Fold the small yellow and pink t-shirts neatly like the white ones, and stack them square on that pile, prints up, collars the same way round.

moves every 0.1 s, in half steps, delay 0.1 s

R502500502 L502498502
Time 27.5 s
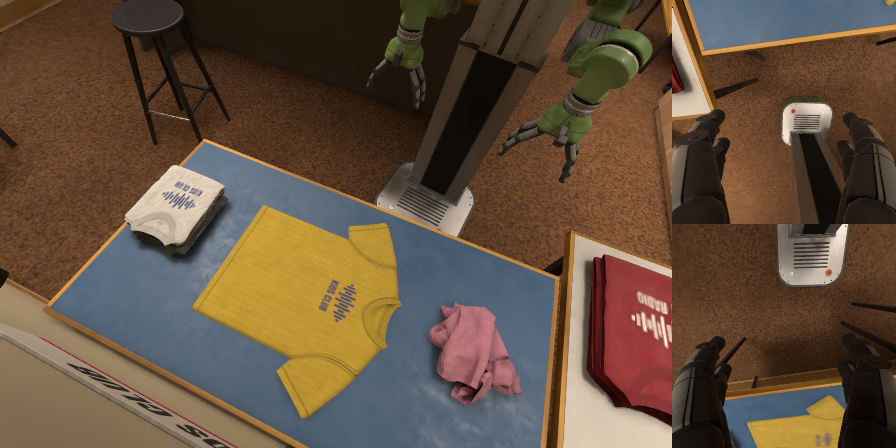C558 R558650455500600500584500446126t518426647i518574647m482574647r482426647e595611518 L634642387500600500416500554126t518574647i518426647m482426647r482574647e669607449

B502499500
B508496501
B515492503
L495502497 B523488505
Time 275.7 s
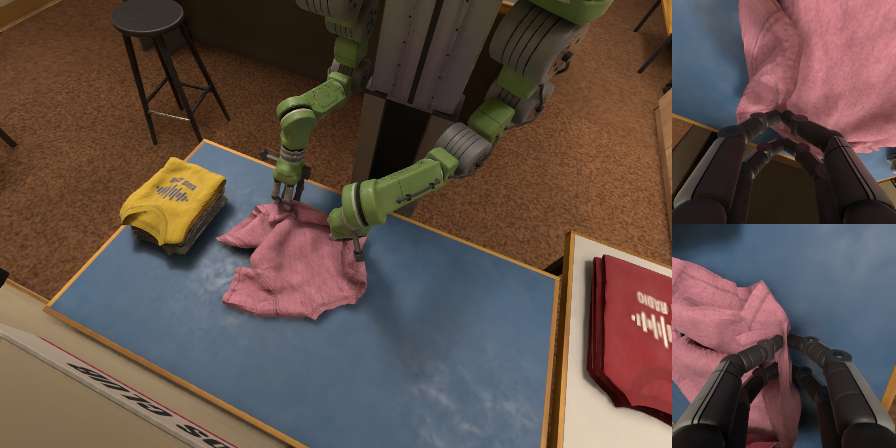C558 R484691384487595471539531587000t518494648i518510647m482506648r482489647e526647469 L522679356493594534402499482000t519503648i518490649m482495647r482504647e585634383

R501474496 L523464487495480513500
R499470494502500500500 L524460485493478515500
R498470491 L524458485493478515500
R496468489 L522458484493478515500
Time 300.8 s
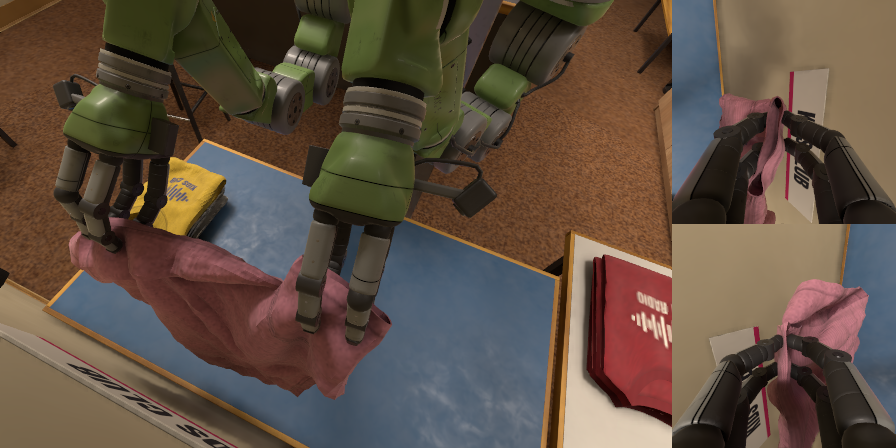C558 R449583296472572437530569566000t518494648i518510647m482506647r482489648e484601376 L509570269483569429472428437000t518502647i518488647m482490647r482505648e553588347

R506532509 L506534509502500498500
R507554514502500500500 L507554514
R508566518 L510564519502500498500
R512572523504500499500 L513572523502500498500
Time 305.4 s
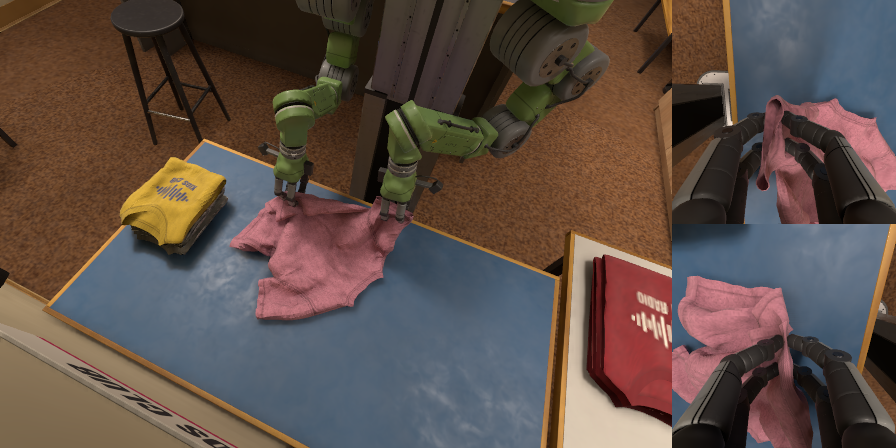C558 R488680382494599487541514590000t518494648i518510648m482506648r482490647e517645457 L552670362509598485459490409000t518502647i518488647m482490647r482505648e613635400

L500500500
hold
hold
L502502502
R502504502 L505508507497500504500
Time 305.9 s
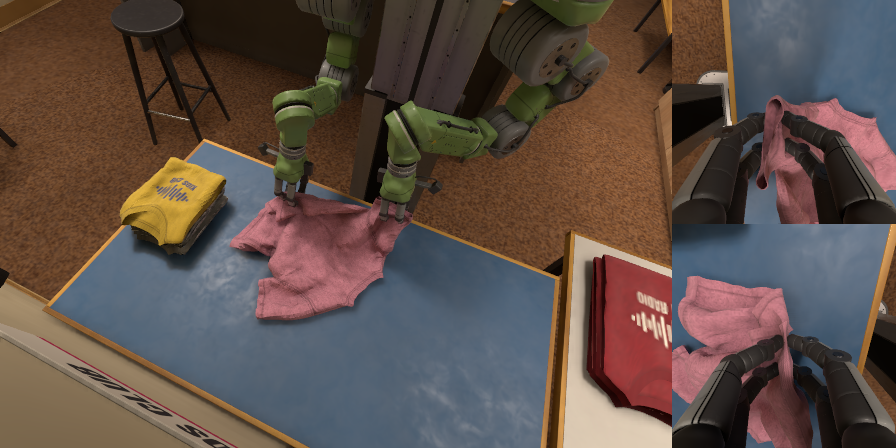C558 R487681382494599487541514590000t518494648i518510648m482506648r482490647e517645457 L552670362509598485459490409000t518502647i518488647m482490647r482505648e613635400

R503508507496500501500 L507514516495500505500
R504512509493498503500 L509524524492500509500
R506516511491500504500 L510532529490500510500
R505520513491500504500 L512538529487502512500
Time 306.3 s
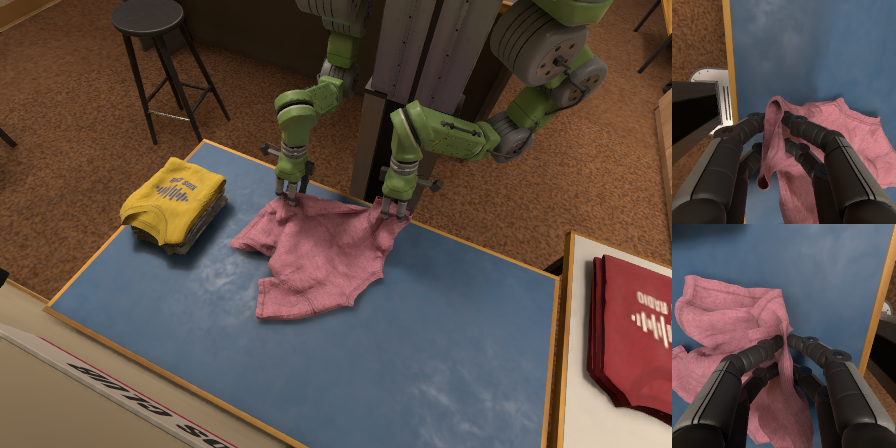C558 R488683383492598484540518590000t518494648i518510648m482506648r482490647e518646460 L553675365504598480460483410000t518502647i518488647m482490647r482505648e618639401

R504520511489500504500 L512540529487502512500
R504520511489500504500 L511542525489502514500
R504522509489500504500 L508544522489502514500
R502522509491500506500 L508546522489502514500
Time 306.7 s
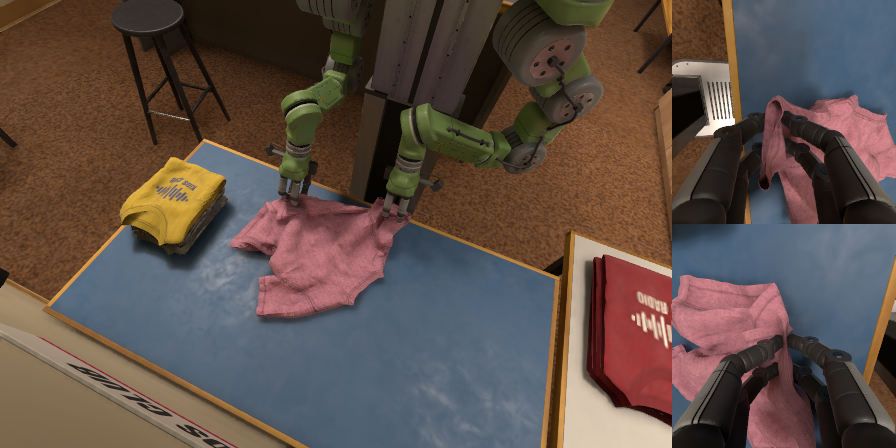C558 R489687385490597476540526588000t518494648i518510647m482506648r482490647e521646468 L555683371494596471461471413000t518502646i518488647m482490647r482505648e630647399

R502522509491500506500 L506544520489502514500
R503518507491500504500 L505536513491502512500
R501514504493500503500 L504528509494502509500
hold
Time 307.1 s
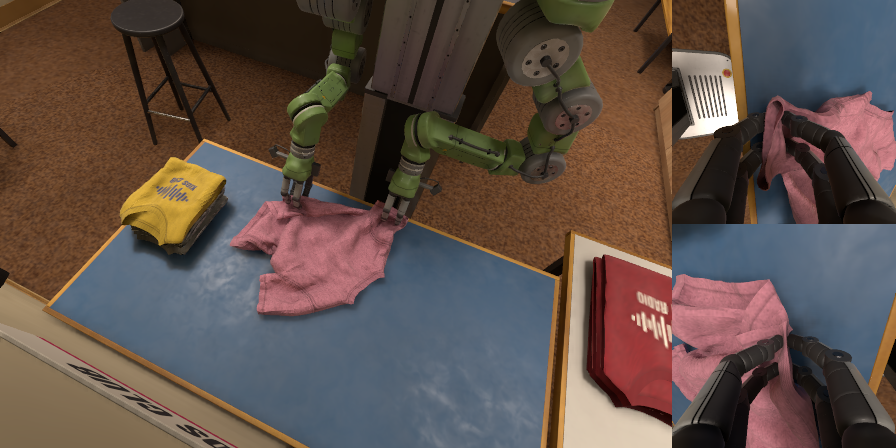C558 R489691386486594470539533586000t518494648i518510647m482506648r482490647e524644476 L556691374485592464462461416000t518502646i518488647m482490647r482505648e640647392

L500504502500500502500
hold
hold
hold
hold
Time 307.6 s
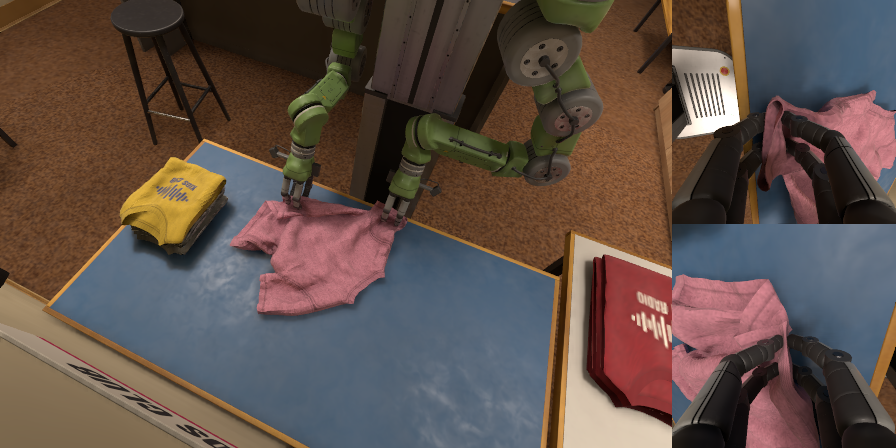C558 R489692387486594469538534586000t518494648i518510647m482506648r482490647e524643477 L556693374483592463463460416000t518502646i518488647m482490647r482505648e642646390

hold
Lt500477485i500536478m500535477r500464474
Lt500489493i500523489m500522489r500480487
Lt500503499i500507498m500506498r500499497
Lt500507500i500502499m500501499r500504498
Lt500506500r500504498
Li500502500m500501500r500502499
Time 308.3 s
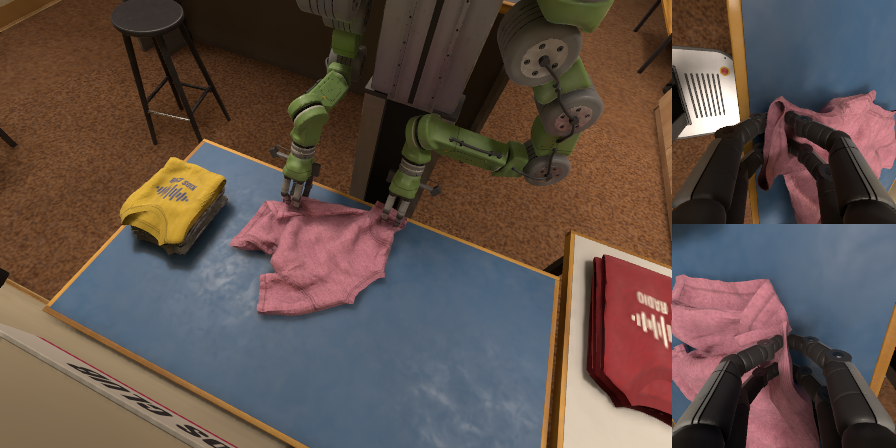C558 R489692387486594469538534586000t518494648i518510647m482506648r482490647e524643477 L556693374483592463463460416001t518508646i518490647m482491647r482508647e642646390

Lt500505500i500497500m500496500r500505500
Lt500501500i500499500m500498500r500501500
Lt500505500i500494500m500494500r500505500
Lt500501500i500498500m500498500r500501500
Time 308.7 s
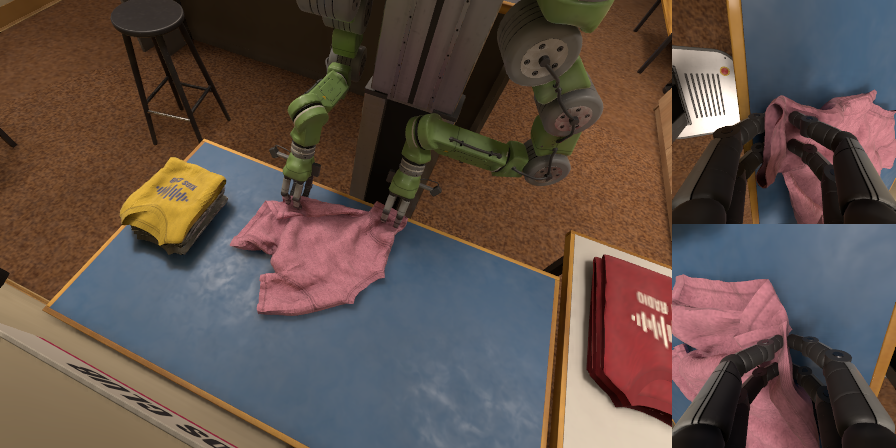C558 R489692387486594469538534586000t518494648i518510647m482506648r482490647e524643477 L556693374483592463463460416006t518512646i518489646m482489646r482512646e642646390

L500498500t500506500i500493500m500493500r500506500
Lt500502500i500498500m500498500r500502500
Lt500505500i500494500m500494500r500506500
L500498502t500502500i500498500m500498500r500502500
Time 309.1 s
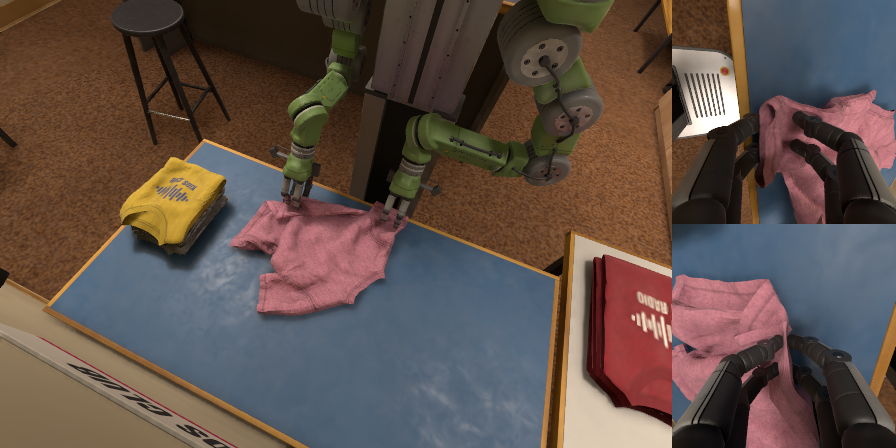C558 R489692387486594469538534586000t518494648i518510647m482506648r482490647e524643477 L556692374483592463463460416016t518517647i518484647m482484646r482516646e642646390

L500498502498502500500t500506500i500494500m500494500r500506500
L500498500t500503500i500497500m500497500r500503500
L502490502502500498500t500505500i500494500m500494500r500506500
L505474507509500498500t500502500i500497500m500497500r500503500
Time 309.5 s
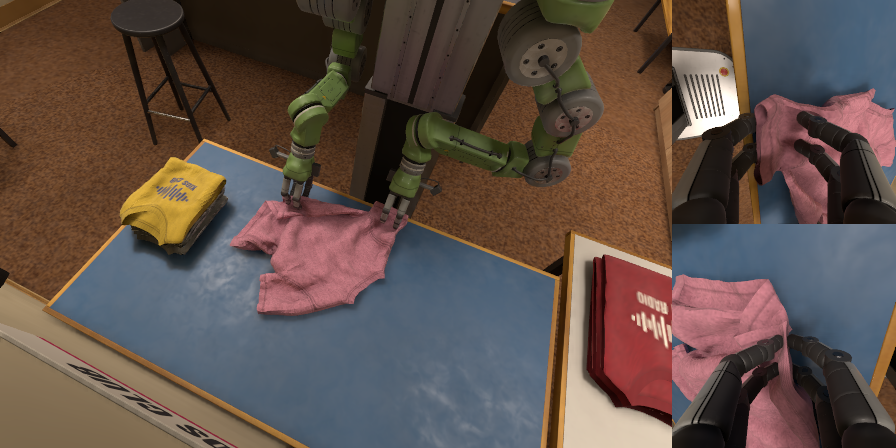C558 R489692387486594469538534586000t518494648i518510647m482506648r482490647e524643477 L556692375483591463462459417026t518521647i518479647m482479647r482521646e642646389

L506460511511500496500t500505500i500494500m500494500r500506500
L505448513511500496500t500503500i500497500m500498500r500503500
L500442508509504494500t500505500i500494500m500494500r500506500
L493442496510510492500t500504500
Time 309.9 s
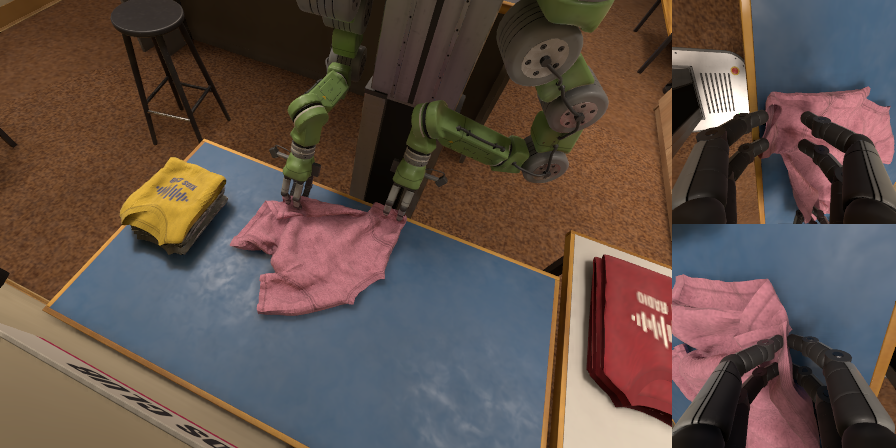C558 R489692387486594469538534586000t518494648i518510647m482506648r482490647e524643477 L558683377485594470461467414035t518526647i518474647m482475647r482526646e641645391

L476444477512516492500
L456444456512520492500
L441448439510524492500
L431456428509526494500
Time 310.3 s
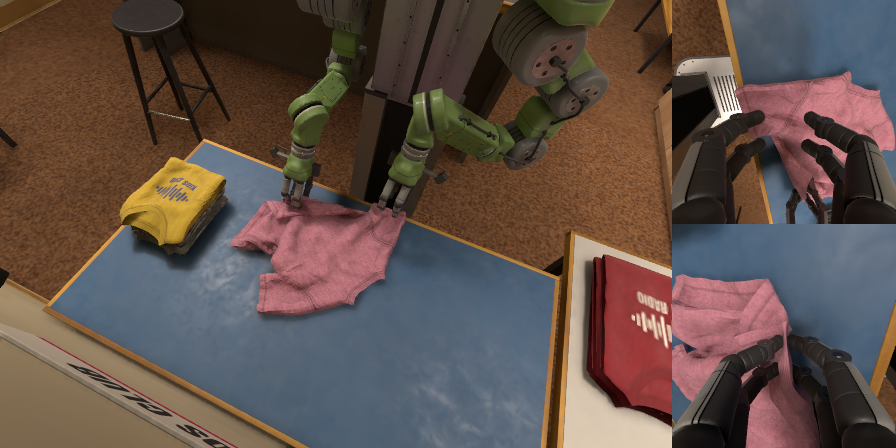C558 R489692387486594469538534586000t518494648i518510647m482506648r482490647e524643477 L552671371488597480449477417043t518530647i518470647m482470647r482530646e629644400

L428468426509528496500
L427484429505530495500
Re500502500 L426498433503532495500e414478460
Re500504500 L422504435503532496500e418478454
